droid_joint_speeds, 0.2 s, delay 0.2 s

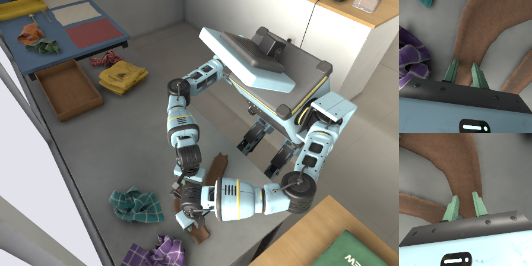R joints 123 -2 -93 67 90 -88 33, 556 59 15, 1 -1 -100, 58 -82 2, 32. L joints 127 27 -100 70 96 -84 -48, 637 196 16, 0 0 -100, -100 -1 0, 32. Torso joints 306. Base. Camera 838 501 954, -39 -52 -76, -80 60 0

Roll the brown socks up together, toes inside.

[-0.01, 0.00, 0.00, 0.01, -0.01, 0.01, 0.00, 0.71, 0.00, 0.00, 0.00, 0.01, -0.01, 0.01, 0.00, 0.71, 0.000, 0.000, 0.000, 0.00]
